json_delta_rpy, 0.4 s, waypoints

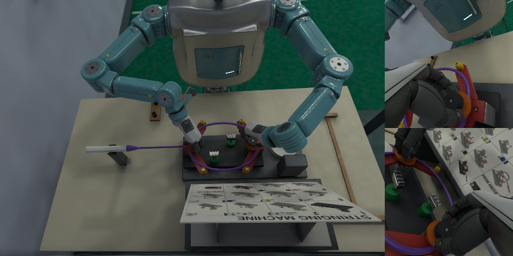R 506 -110 180, 0 -1 -100, 87 50 0, 33, tips 14 22 124, 24 70 125, 6 70 125. L 508 105 180, 1 1 -100, 70 72 1, 33, tips 16 -23 124, 24 -71 125, 6 -71 125. Base. Camera 868 -49 972, -47 -8 -88, 0 100 -9

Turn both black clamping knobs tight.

{"right": {"position": {"x": 0.9, "y": -1.6, "z": -0.7}, "rotation": {"roll": -0.1, "pitch": 0.2, "yaw": 44.4}, "grip": 0.37, "thumb": {"thumb_x": -0.1, "thumb_y": -0.3, "thumb_z": -0.3}, "index": {"index_x": 0.1, "index_y": 1.6, "index_z": 0.1}, "middle": {"middle_x": 0.0, "middle_y": 1.1, "middle_z": 0.0}}, "left": {"position": {"x": 0.5, "y": -0.3, "z": 0.7}, "rotation": {"roll": -0.6, "pitch": 0.1, "yaw": 45.2}, "grip": 0.37, "thumb": {"thumb_x": 0.0, "thumb_y": 1.0, "thumb_z": 0.0}, "index": {"index_x": 0.0, "index_y": -0.1, "index_z": -0.2}, "middle": {"middle_x": 0.0, "middle_y": -0.1, "middle_z": -0.1}}, "base": {"forward": 0.0, "left": -0.1, "turn_left": 0.0}}
